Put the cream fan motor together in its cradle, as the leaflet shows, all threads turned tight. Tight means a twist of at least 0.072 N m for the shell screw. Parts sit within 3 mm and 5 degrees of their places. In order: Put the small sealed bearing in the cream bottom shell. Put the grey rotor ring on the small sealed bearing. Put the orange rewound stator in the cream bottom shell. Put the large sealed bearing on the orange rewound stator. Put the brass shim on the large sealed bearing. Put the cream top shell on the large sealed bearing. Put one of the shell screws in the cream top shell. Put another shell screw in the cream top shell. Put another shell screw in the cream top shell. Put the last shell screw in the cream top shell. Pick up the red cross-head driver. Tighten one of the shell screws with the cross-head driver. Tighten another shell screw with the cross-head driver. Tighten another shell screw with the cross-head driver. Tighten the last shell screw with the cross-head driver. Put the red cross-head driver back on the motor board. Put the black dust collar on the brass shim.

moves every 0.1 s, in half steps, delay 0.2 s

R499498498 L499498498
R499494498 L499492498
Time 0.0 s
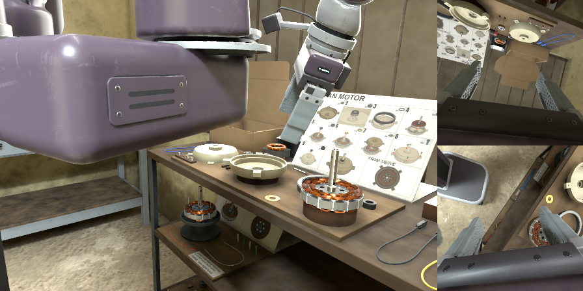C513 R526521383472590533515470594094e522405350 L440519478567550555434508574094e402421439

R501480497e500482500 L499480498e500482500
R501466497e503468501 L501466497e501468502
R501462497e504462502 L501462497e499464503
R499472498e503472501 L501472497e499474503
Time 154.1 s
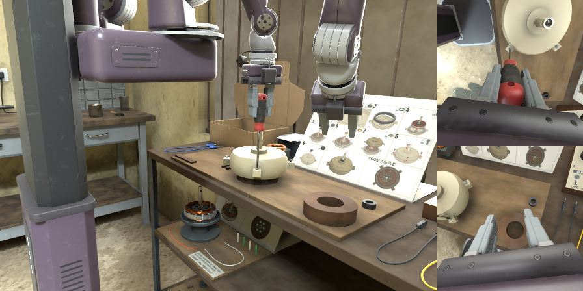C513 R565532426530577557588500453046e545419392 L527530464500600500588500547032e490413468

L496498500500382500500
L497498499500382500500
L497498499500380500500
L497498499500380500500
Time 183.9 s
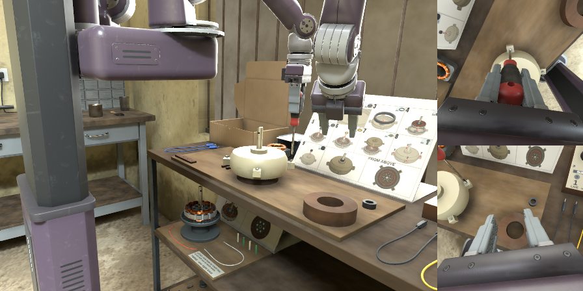C513 R565532426530577557588500453046e545419392 L556530484500600500458500409032e500429480

L496502498499592498500
L496502498499616498500
L496502498499620498500
L496502498500620500500
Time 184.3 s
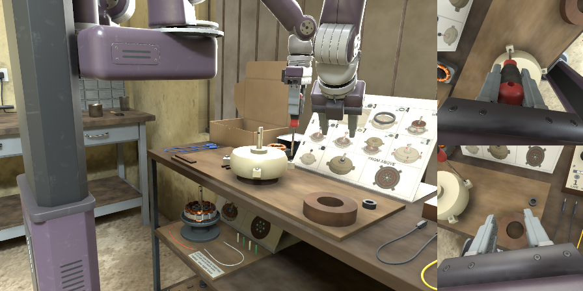C513 R565532426530577557588500453046e545419392 L556531484499600500438500421032e501430480

L495502499500620500500
L495502499499622498500
L494502501499620498500
L494502501500622500500
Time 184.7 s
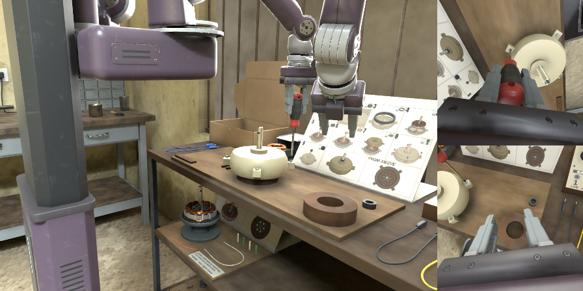C513 R565532426530577557588500453046e545419392 L555531483499600501400499497032e501430479

L494502501500620500500
L494502501500620500500
L495502503500620500500
L495502503500622500500
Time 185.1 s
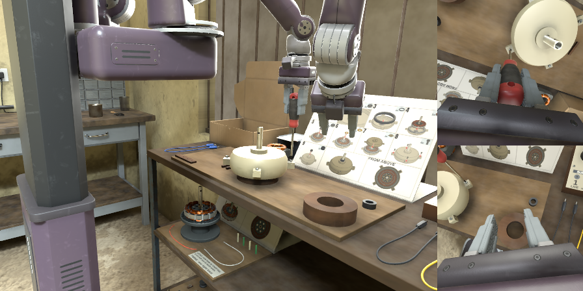C513 R565532426530577557588500453046e545419392 L555531483500600500434500576032e500429479

L497502502500620500500
L497502502500620500500
L497502502500620500500
L498502504500620500500
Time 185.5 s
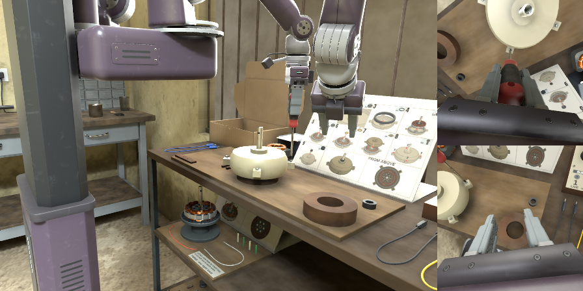C513 R565532426530577557588500453046e545419392 L554531484500600500516500599032e500429480

L498502504500620500500
L498502504500620500500
L498502501501618497500
L498502501501620497500
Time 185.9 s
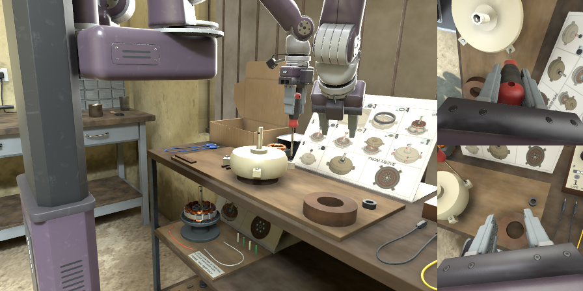C513 R565532426530577557588500453046e545419392 L555531484500600500581500559032e500429480

L499502503502614499500
L499502503500572500500
L498502501500528500500
hold
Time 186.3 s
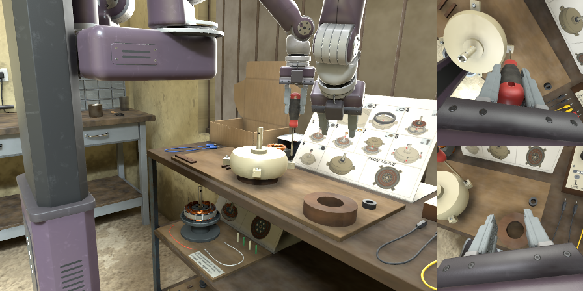C513 R565532426530577557588500453046e545419392 L555531484500600500594500467032e500430480

hold
L497496502
L497490502501492497500
L496490500502452499500
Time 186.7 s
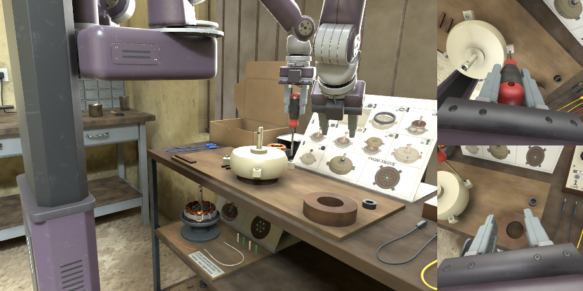C513 R565532426530577557588500453046e545419392 L555531484500600500590500456032e500430480

L496494500500408500500
L495496499500386500500
L493496500500382500500
L495498499500382500500
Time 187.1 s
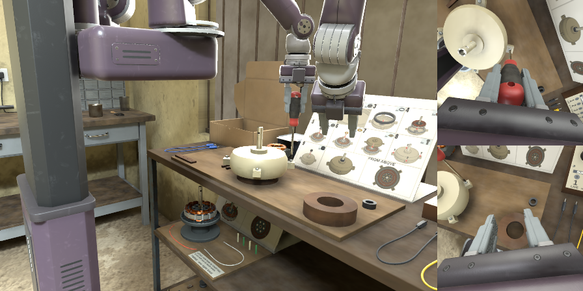C513 R565532426530577557588500453046e545419392 L555530484501600500599499489032e500429480

L495498499498382501500
L496498498498382501500
L496498498501380502500
L496498498501382502500
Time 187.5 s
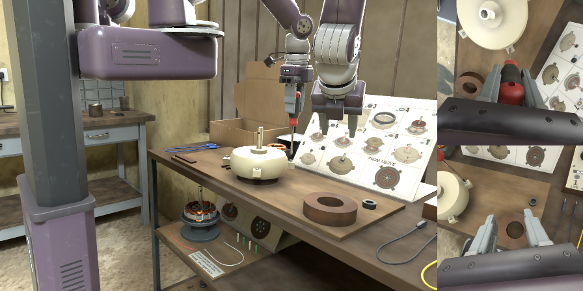C513 R565532426530577557588500453046e545419392 L554530484501600500572499570032e500428480

L498498497500382500500
L498498497500382500500
L499498498500380500500
L499496498502382499500
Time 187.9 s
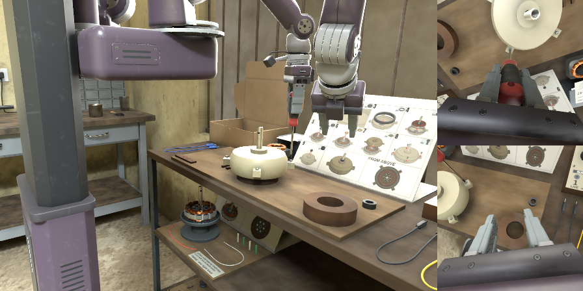C513 R565532426530577557588500453046e545419392 L555530483500600500481500598032e500429479

L500496500502382499500
L500498500499380498500
L500498500499382498500
L500498500500382500500
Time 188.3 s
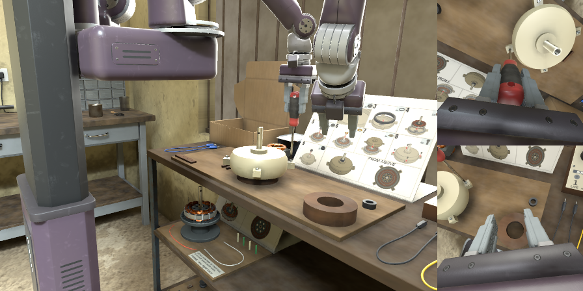C513 R565532426530577557588500453046e545419392 L555530483499600501418499557032e500429479

L501498502500382500500
L499498503500382500500
L498498504502382499500
L498498504502380499500
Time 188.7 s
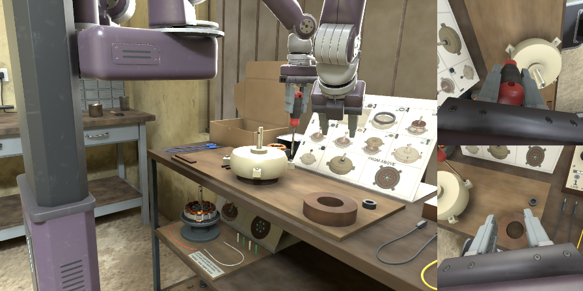C513 R565532426530577557588500453046e545419392 L556530483500600500407499462032e500429479

L497498502500388500500
L498502501500430500500
L498508501500484500500
L497506499500546500500
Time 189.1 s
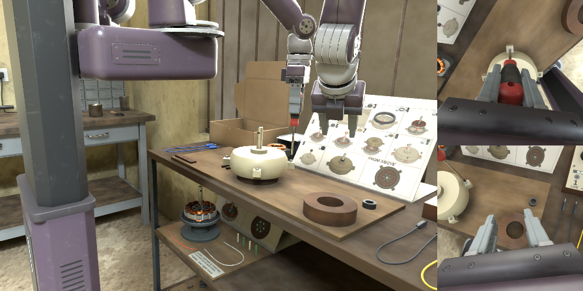C513 R565532426530577557588500453046e545419392 L556530484500600499464499407032e500429480

L497502499499592498500
L496502498499616498500
L496502498499620498500
L495502499499620498500
